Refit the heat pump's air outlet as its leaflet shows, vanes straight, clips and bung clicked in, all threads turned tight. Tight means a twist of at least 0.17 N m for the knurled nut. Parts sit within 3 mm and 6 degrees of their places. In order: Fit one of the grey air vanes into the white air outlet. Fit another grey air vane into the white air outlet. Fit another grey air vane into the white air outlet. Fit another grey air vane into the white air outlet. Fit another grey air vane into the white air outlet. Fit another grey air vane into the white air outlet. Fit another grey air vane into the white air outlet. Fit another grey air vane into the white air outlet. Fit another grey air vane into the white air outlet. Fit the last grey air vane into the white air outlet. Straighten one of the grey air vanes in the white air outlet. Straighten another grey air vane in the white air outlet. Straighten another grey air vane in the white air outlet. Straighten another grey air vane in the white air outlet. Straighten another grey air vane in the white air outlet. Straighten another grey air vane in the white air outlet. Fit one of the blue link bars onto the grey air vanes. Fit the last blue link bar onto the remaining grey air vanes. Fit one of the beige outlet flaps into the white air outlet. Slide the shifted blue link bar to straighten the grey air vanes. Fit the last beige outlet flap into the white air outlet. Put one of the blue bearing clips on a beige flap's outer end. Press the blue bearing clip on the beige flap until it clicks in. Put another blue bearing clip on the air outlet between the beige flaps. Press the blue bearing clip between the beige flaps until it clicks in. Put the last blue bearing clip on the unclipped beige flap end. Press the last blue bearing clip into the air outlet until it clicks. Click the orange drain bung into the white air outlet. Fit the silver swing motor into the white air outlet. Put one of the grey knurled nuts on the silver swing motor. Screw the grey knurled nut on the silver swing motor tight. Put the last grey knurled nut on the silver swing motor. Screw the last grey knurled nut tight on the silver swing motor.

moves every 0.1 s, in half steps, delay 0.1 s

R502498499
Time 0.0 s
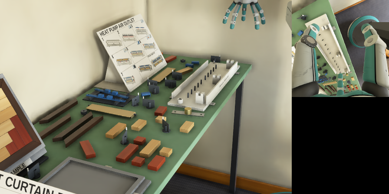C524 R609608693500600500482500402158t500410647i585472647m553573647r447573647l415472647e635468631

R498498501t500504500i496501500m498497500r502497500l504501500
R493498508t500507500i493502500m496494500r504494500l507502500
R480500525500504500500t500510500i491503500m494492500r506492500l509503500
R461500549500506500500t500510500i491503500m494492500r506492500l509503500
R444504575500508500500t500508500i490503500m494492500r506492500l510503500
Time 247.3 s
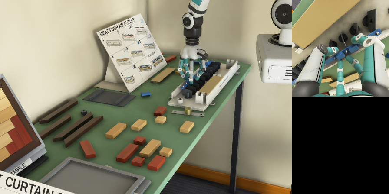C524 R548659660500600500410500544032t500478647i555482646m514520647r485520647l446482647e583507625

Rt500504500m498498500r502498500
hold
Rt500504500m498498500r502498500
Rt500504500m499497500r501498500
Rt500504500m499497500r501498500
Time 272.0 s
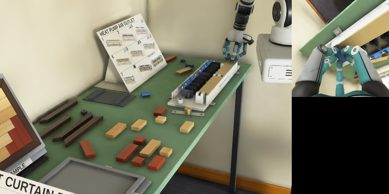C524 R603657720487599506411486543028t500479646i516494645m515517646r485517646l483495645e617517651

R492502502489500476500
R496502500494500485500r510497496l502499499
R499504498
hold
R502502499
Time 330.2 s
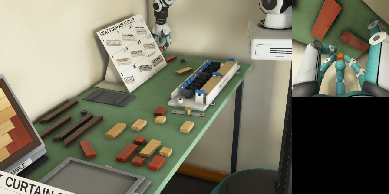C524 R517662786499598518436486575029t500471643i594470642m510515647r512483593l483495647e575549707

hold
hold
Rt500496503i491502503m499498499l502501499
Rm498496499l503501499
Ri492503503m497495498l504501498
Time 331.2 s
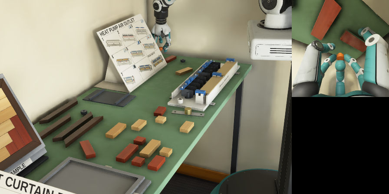C524 R517662786499598518436486575033t500465647i576475647m511513647r512483593l484494647e575549707

hold
R504494495
R508492493500496500500
R510488490500494500500
R514486485500490500500
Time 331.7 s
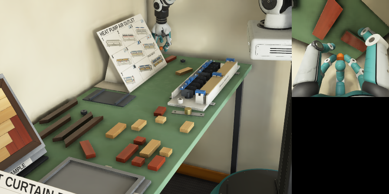C524 R519661785499598517434486574033t500465647i576476647m510515648r512483593l483494647e575547706

R520480479500486500500
R530480472500482500500
R538476465500480500500
R546472456500480500500
R554470444500480500500
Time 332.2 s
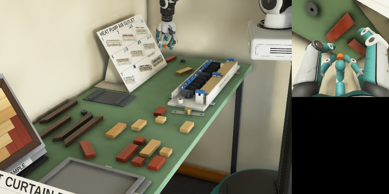C524 R527655777496598517423486562033t500465647i576476647m510515648r512483593l483494647e580532703

R559470434500480500500
R563468421497482499500
R564468409497484499500
R555472402499490498500
R545478397
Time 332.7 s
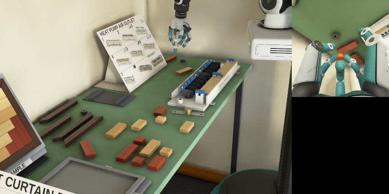C524 R541648758493598516415486550033t500465647i576476647m510515648r512483593l483494647e588515694

R534480385
R524482372
R514484361
R506488356
R499492356
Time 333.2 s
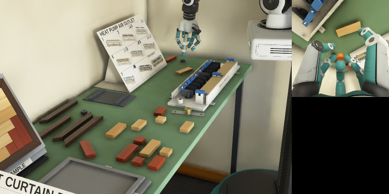C524 R548644725493598517414486549033t500465647i576476647m510515648r512483593l483494647e594500676

R491496358498498501500
R483500356
R477502353
R472504353
R470504354
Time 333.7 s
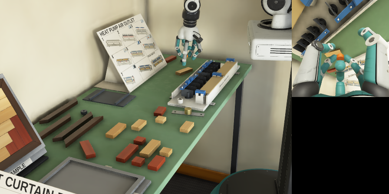C524 R544643686493598517414486549033t500465647i576476647m510515648r512483593l483494647e595493658

R473506359
R477506366
R481508373
R486510377
R490514384
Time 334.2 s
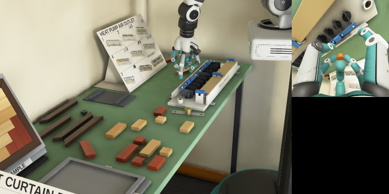C524 R537645646493598517414486549033t500465647i576476647m510515648r512483593l483494647e590494639

R493518394
R490522409
R486524423
R482528436
R485532449
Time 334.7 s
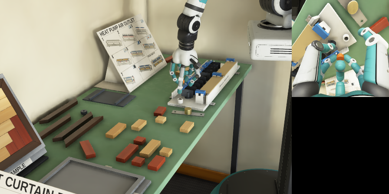C524 R534652622493598517414486549033t500465647i576476647m510515648r512483593l483494647e583499626

R491532468
R497526483
R499522494
R502520499
R503518501
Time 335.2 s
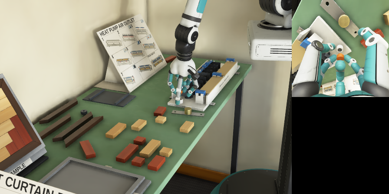C524 R532659617493598516414486549033t500465647i576476647m510515648r512483593l483494647e576505622

R503514501
R501508502
hold
hold
hold
hold
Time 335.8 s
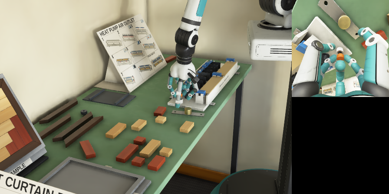C524 R532662617493599516414486549033t500465647i576476647m510515648r512483593l483494647e575506621

hold
R502498503
hold
R502498503
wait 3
R504500500
R504504500
R504504500
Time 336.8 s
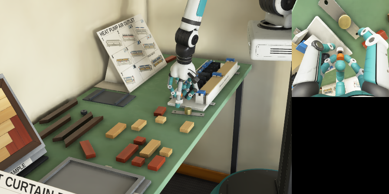C524 R533662617493599516414486549033t500465647i576476647m510515648r512483593l483494647e575506621

R503504501
R503504501
R503506501
R503506501
R501506502
